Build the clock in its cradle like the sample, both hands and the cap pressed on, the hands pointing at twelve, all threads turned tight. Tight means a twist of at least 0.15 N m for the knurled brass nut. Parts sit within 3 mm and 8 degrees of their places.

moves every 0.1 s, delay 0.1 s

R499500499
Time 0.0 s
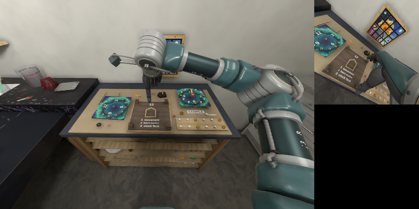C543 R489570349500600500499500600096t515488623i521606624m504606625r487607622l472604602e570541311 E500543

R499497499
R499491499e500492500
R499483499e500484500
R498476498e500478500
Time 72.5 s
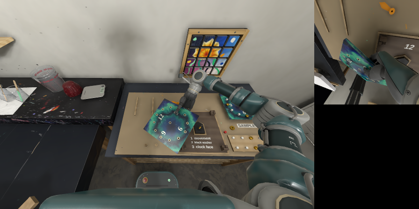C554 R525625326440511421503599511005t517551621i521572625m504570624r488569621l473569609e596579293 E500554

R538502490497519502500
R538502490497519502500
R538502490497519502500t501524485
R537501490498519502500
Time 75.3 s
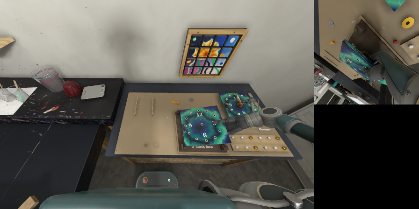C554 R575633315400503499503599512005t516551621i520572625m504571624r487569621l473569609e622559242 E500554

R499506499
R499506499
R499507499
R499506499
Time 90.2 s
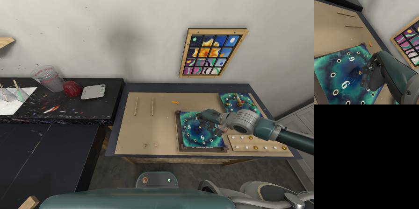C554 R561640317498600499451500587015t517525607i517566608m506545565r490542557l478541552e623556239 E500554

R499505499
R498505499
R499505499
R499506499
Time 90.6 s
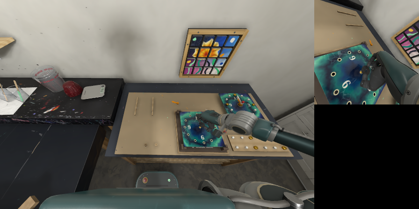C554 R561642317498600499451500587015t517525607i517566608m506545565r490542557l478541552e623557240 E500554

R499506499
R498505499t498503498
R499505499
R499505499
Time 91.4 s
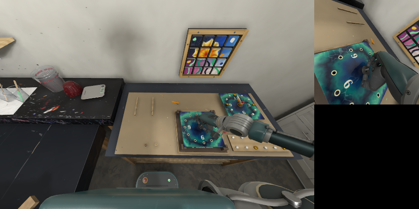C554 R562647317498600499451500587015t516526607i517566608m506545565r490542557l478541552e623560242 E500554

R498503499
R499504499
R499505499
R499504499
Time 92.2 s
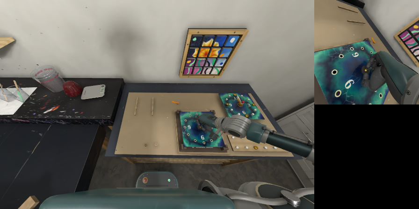C554 R561650317498600499451500587008t517529606i518560607m506544565r490542558l479541552e622561243 E500554

Rm500499509
R499500499t500504500i500496500
Rt500504500i501495500
Rt500504500
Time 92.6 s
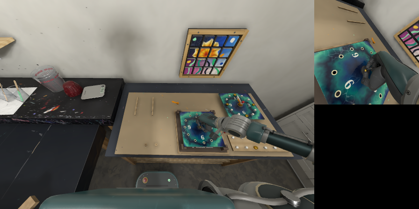C554 R561649317498600499451500587001t518533606i519556607m506543574r490540566l479539560e623561243 E500554

Ri500496500
Rt500499500i500499500
Rt500501499i500498499m500500499r500500499l500500499
Rt500501499i500499499
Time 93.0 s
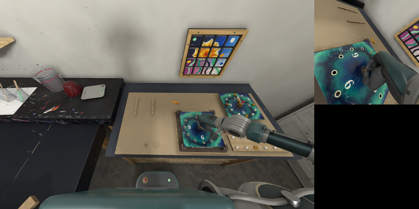C554 R561649317498600499451500587000t517534607i519554608m506543574r490540566l479539560e623561243 E500554

Rt500501500i500501500m500500501r500500501l500500501
Rt500499500m500500501r500500501l500500501
R499500499t500498502i500502501
Rt500497501i500503501
Rt500495500i499505500
Rt499488500i498515500
Rt497483500i497520499
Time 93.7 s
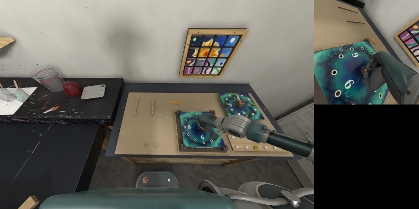C554 R562649317498600499451500587003t517532606i519557608m506543574r490540566l479539560e623561243 E500554

Rt498487499i498518499
Rt500493499i499507499
Rt501501500i500498501
Rt501504500i500495501
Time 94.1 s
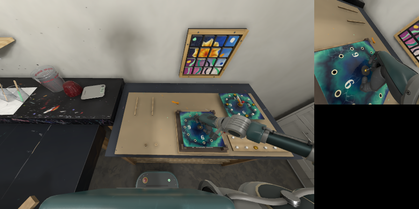C554 R561650317498600499451500587028t516517607i516577607m506543574r490540566l479539560e622561243 E500554

hold
Ri500498500
hold
hold
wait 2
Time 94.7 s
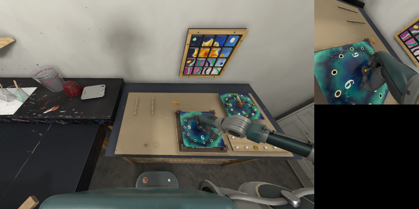C554 R561650317498600499451500587022t517521606i517573608m506543574r490540566l479539560e622561243 E500554

R499497499
R499494499
R499490499
R498486499
R498482499
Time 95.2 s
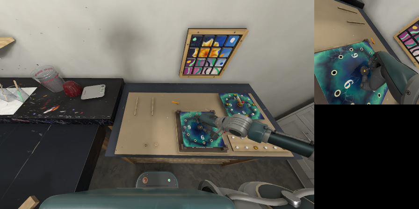C554 R562647317498600499451500587022t517521606i517573608m506543574r490540566l479539560e623560242 E500554

R499479499
R508486500500499500500
R520497500500497500500
R535505501500495499500
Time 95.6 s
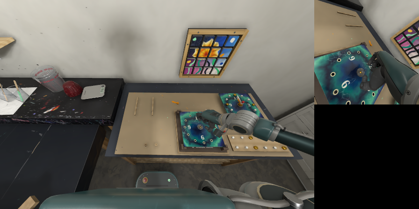C554 R564640318498600499450500587022t517521606i517573608m506543574r490540566l479539560e623555238 E500554

R545508502501494499500
R551510502501493499500
R553510502501492499500
R553511502501492499500
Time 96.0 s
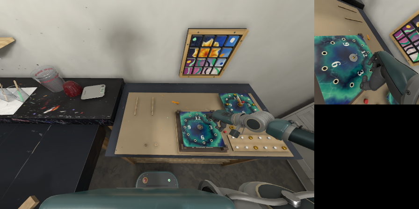C554 R580644318499600499444500583022t517521606i517573608m506543574r490540566l479539560e623552236 E500554

R554513503501492499500
R553516502500492499500
R546515502500493500500
R536512502501494500500
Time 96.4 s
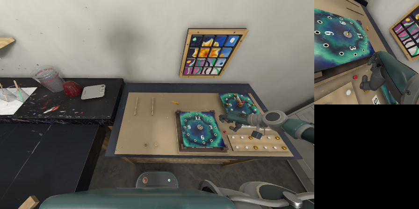C554 R605650320500600499434500575022t517521606i517573608m506543574r490540566l479539560e623555237 E500554

R524508501501496499500
R515505500500497499500
R507502499
hold
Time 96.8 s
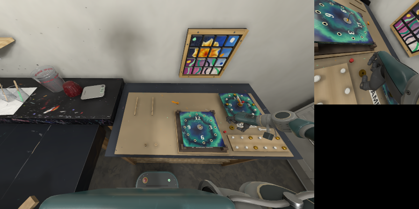C554 R615654320500600500430500571022t517521606i517573608m506543574r490540566l479539560e623557240 E500554

hold
hold
hold
R499505499
R499510499501500499500
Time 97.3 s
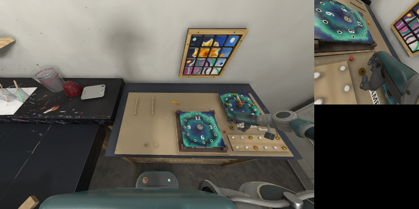C554 R615654320500600500430500571022t517521606i517573608m506543574r490540566l479539560e623557240 E500554

R499514499
R500514500
R499511500
R498508499
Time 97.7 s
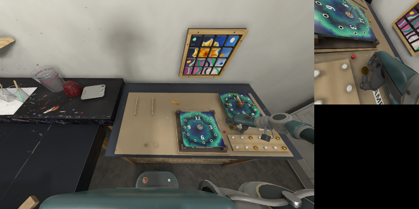C554 R615660320500600500430500571022t517521606i517573608m506543574r490540566l479539560e622560242 E500554

R499504499
hold
Ri500498500r500500499l500500499
Rt500502499i501496499m500500497r500500497l501500497
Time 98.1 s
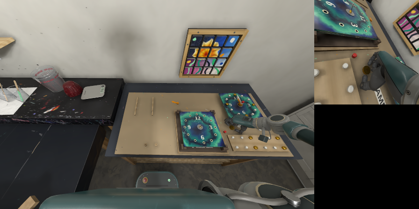C554 R615661321500600501430500571022t517521606i517572607m506543574r490540566l479539560e622561243 E500554

hold
Rt500503500i500498500m500500497r500500497l501500497
Rt500502500i500501500m500500497r500500497l500500497
Rt500501501i500502501m500500497l500501498
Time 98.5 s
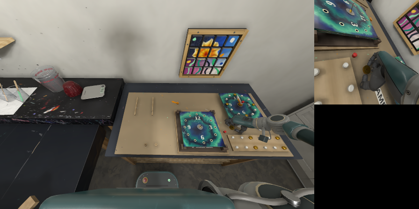C554 R615661320501600500430500571018t517523606i517569606m506543570r490540562l479539556e622561243 E500554

Rt500501500i500498500r499501499
Rt500503500i500495500r499501499
R499500501t500505499i500494499m500501498r500501498l500501498
Rt501506499i501495499m500500497r500501497
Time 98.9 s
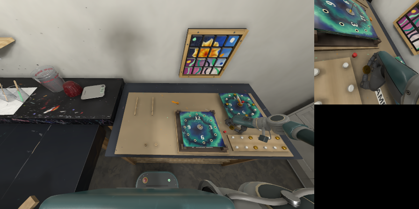C554 R615661321501600500430500571014t517525605i518565606m506544568r490541560l479540555e622561243 E500554

Rt501506499i501496499m500500497l500501498
Rt500505499m500500497r500501498l500501498
Rt500505499i500495499m500501498r500501498
Rt500505499m500501498
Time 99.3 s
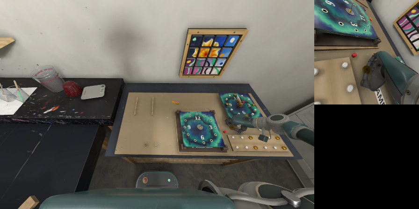C554 R616661321501600500430500571012t517528606i518565606m506544564r490542558l478541552e622561243 E500554

Rr500501499l500500499
Ri501494498
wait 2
R498498499
R498496499
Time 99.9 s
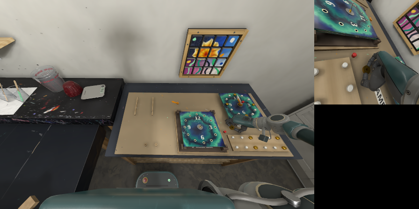C554 R616661321501600500430500571012t517528606i518565607m506545563r490543556l478542551e622561243 E500554

R498493500t500503498i501495498r499500499
R498490500500499500500
R494489499500494500500
R489489498500487500500
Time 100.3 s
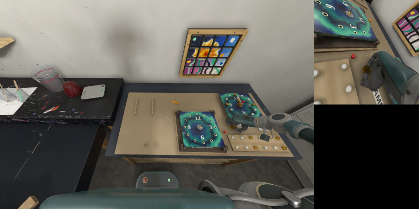C554 R615658321500600500429500570011t517528606i518565607m506545563r489543556l478542551e622560242 E500554

R482488498500479500500
R476485498500472500500
R470481497500465500500
R467479496500460500500
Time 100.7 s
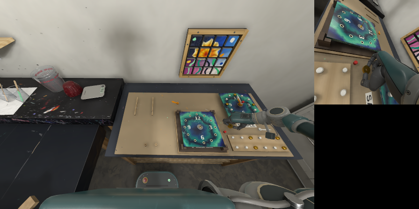C554 R606652320500600501407500537011t517528606i518565607m506545563r489543556l478542551e622561244 E500554

R465481496499457500500t500504498i501494498
R464485496499455500500
R463489496499455500500
R463490496500455500500e492513530
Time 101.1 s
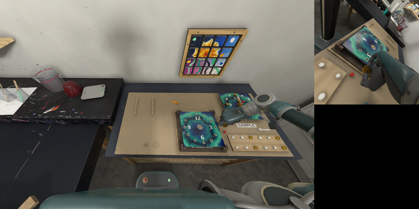C554 R594646319500600500401500484011t517528606i518565607m506545563r489543556l478542551e621565250 E500554

R463491496500455500500
R463490496500456500500
R463491496499456500500
R464491496499456499500
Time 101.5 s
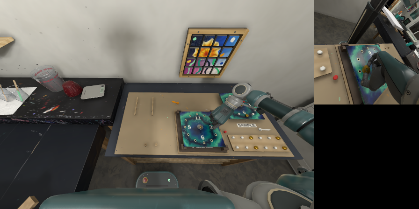C554 R577641317499600501436500423011t517528606i518565607m506545563r489543556l478542551e616571265 E500554

R465492496499458499500
R467493496500461500500
R472495496500466500500
R478498497500472500500e487502521
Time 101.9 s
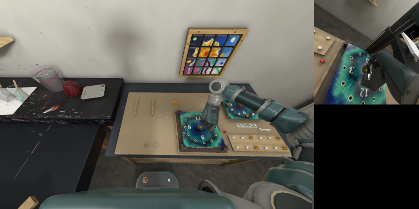C554 R565639316500600500487500401011t517528606i518565607m506545563r489543556l478542551e610576277 E500554

R484500498500481500500e490497517
R489500498500487500500e493494513
R493500498e497497506
R497500499500498500500e499497503
